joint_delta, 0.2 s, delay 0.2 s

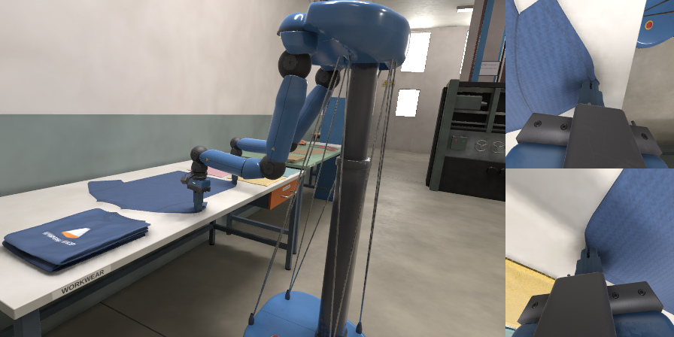R joints 4 22 68 0 -89 -138, 566 -248 817, 0 1 -100, 71 70 0, 3. L joints 4 2 95 0 -97 -106, 450 240 824, 0 0 -100, -98 21 0, 2. Torso joints 740. Base. Camera -322 1260 1266, 45 -87 -20, -88 -47 7

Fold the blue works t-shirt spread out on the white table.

R504414648500446492498 L506439617500443494501 B500500500
